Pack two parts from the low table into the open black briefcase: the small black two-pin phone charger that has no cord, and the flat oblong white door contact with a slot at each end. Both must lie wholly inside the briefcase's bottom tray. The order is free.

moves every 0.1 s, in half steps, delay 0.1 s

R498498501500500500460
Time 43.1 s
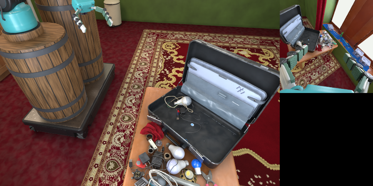C543 R453575433553552433424493435116

R506508492503500501460
R518526479505502502460
R531546463508504504500
R541562449511504507500
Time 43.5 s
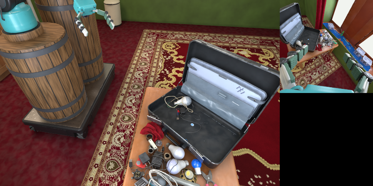C543 R455579430552554434424494436113

R547570441513506508460
R550574438513506508460
R551574439513506508460
R549574440513506508461
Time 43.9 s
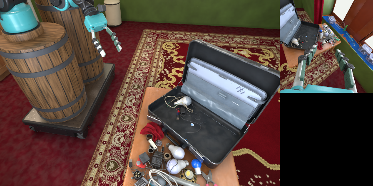C543 R466595416546563437422496438059

R549574440513506508500
R548574438513504508500
R548572438513504508500
R548572438513506508500
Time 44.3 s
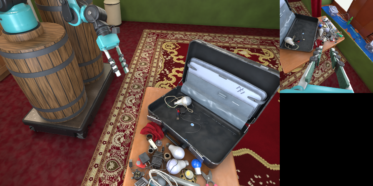C543 R477612403540571442419497441028

R551572439513506508500
R549574440515506507500
R549574440513504506500
R549572440513504506500
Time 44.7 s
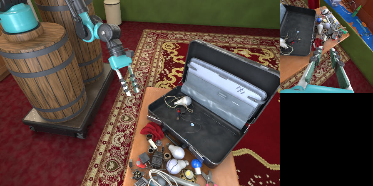C543 R488629389533579449417499444028

R549572440513506508500
R547576441513506508500
R542580445513504506500
R536582451513504506500
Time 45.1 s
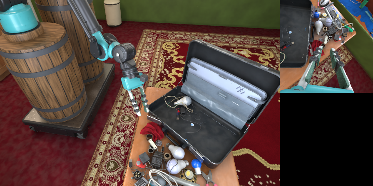C543 R499647376526586456415499448028

R526572461510504505500
R518558472508504504500
R510534486505502502500
R502510495
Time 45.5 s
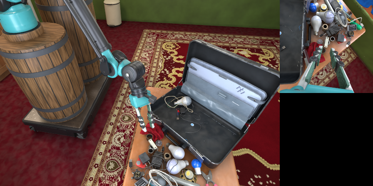C543 R504662368522590462413500450028

hold
R498496501
hold
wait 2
R499492503
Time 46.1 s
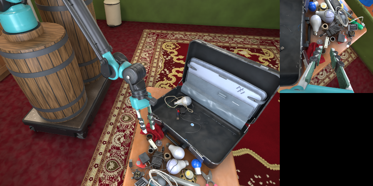C543 R504663367522590462413500450028

hold
hold
R499500498
R505514490
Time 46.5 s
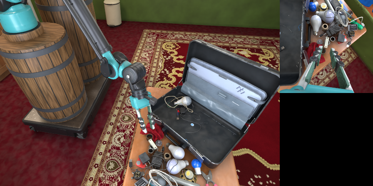C543 R504662368522590462413500450028

R510532481
R513548476
R512552474
R512542479
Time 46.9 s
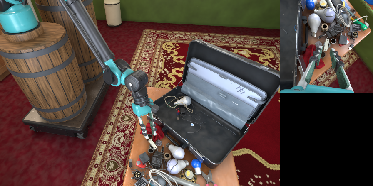C543 R507671363521590462413500450028

R508530487
R506520492
R504516494500500500482
R503508497
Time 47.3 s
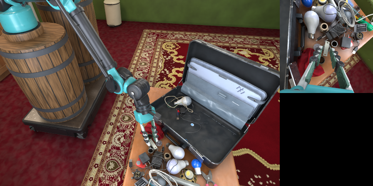C543 R508678360522590462413500450028

hold
R500498500
hold
hold
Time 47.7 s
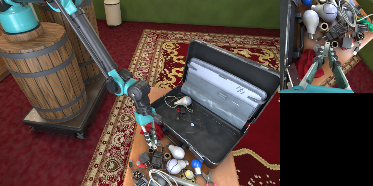C543 R509679360521590462413500450015

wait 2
R498480501
R498462501
R498438501
R500422500
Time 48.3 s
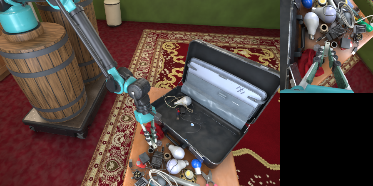C543 R509675360521590462413500450015

R501422502
R499436503
R498460501
hold
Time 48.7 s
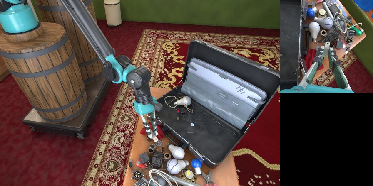C543 R509660360521590463413500450015

hold
hold
R509494526499494498500
R520490556499488498500
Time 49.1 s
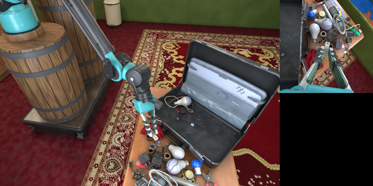C543 R509659360521590462413500450015

R526486580500482500500
R527488588501480502500
R529492594500480500500
R532496595500478500500
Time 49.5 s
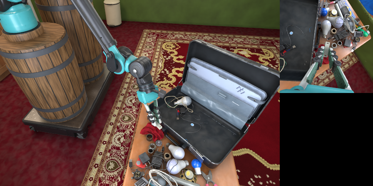C543 R514657375526590465420500440015

R532500595502478499500
R531508593502478499500
R526532580500482500500
R520558563500486500500
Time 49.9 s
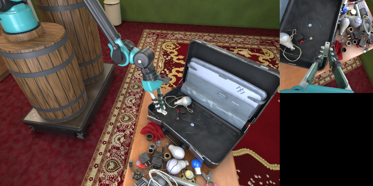C543 R521658395531590470431500428015

R512574534
R505578513
R499564503
R498544501
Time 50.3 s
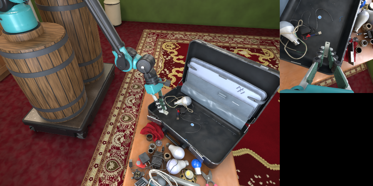C543 R524674404533590472435500424015

R497528499
R500518500500500500513
R500510500
hold
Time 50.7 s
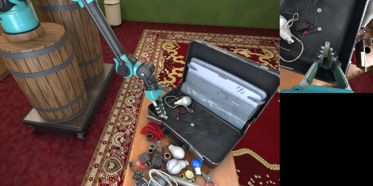C543 R524682404533590472435500424015

R498498501
hold
hold
hold
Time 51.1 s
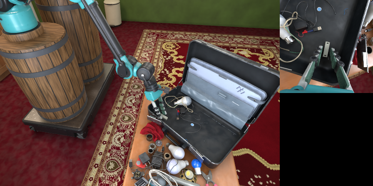C543 R524682404533590472435500424028

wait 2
R500472500
R500446500
R498418501500504500500
R494404496499510498516
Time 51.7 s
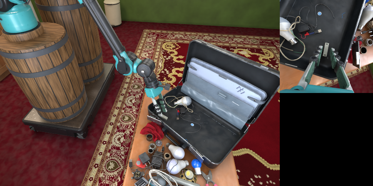C543 R524675404533590472435500424028

R482412473497514499500
R468434446497516499500
R454468425499516498500
R445494411497514499500
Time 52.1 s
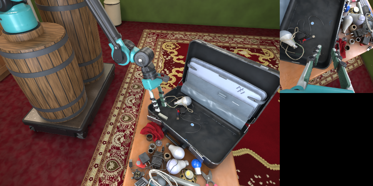C543 R519659396531590468427500431043

R443506406497514499500
R444508408497514499500
R444508408497514499500
R444506408497514499500
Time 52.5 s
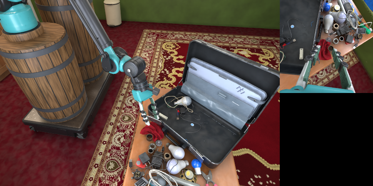C543 R507661376528589464421500439044

R444506410497514499500
R446506415497512499500
R456504431497510499500
R470502451497508499500
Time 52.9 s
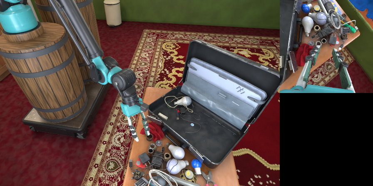C543 R495663357525588460415500447044

R485498476
hold
hold
hold
R504516492
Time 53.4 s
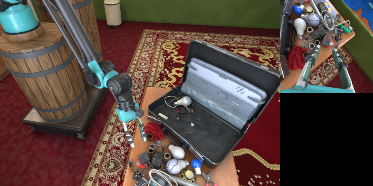C543 R493663352525588459414500449044

R509536484
R513548478
R515550478
R512540479
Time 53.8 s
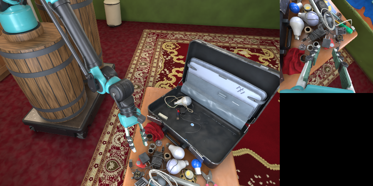C543 R494670349525588459414500449044

R508528487
R506518492
R504514492500498500486
R502508495
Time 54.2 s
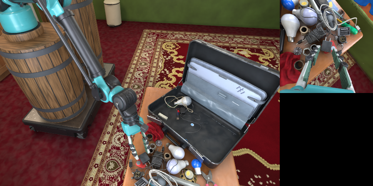C543 R497678345525588459414500449044

R501502497500500500500
R500498500
hold
hold
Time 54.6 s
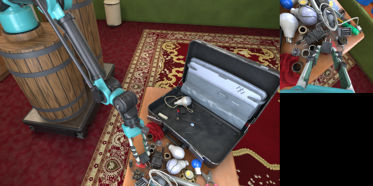C543 R497680344525588459414500448036

hold
hold
hold
R498480501
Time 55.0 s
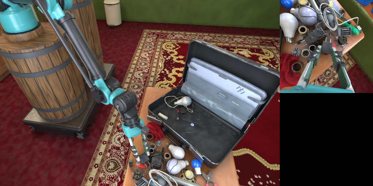C543 R497680344525588459414500448035

R498458501
R498434501
R501416502
R501416502
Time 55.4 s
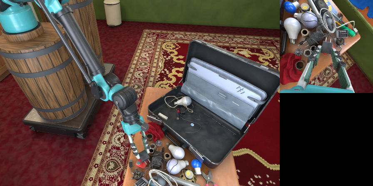C543 R497672344525588459414500448035

R498430501
R498458501
hold
hold
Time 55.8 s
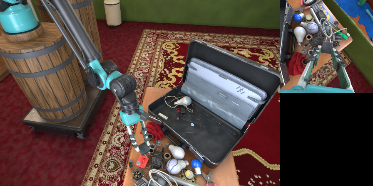C543 R497658344524588459414500448035

hold
R515492524500494500500
R533490552500488500500
R547488572500484500500
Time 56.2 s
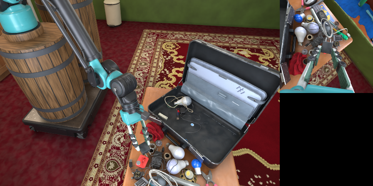C543 R498658346525588460415500447035

R554488580500480500500
R558490585500478500500
R556494586500478500500
R557496588499478498500
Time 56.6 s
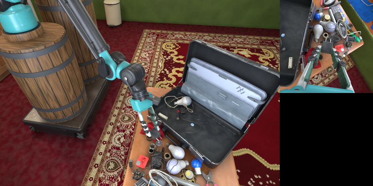C543 R510656363530588463423500436035

R557498588501478497500
R557500588502478499500
R556506584500478500500
R550526575500482500500
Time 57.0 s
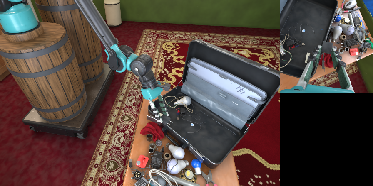C543 R522657381536588469435500424035

R541550562502484499500
R524570538
R509580514
R501570504
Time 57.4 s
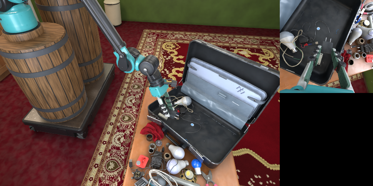C543 R531667394539588473444500417035

R498550501
R498530501
R498520501500500500510
R498510501500500500509
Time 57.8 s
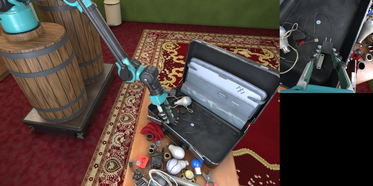C543 R532680395539588473444500417035

hold
R500498500
hold
hold
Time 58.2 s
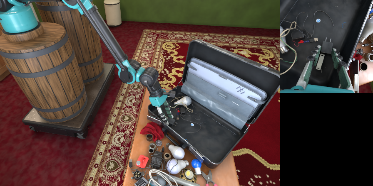C543 R532682395539588474444500417044

hold
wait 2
R497474503
R495450504
R492428507
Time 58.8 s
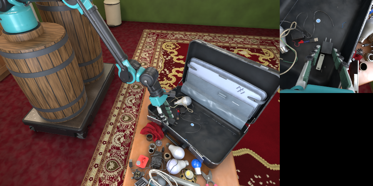C543 R532680395539588474444500417044

R488412508498500501540
R481404513498500501540
R474404518500500500540
R469408520499500498540
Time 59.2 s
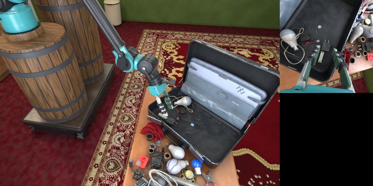C543 R529663397539588473444500417044

R469414520499500498540
R474432518500500500540
R481452513500500500530
R491474505
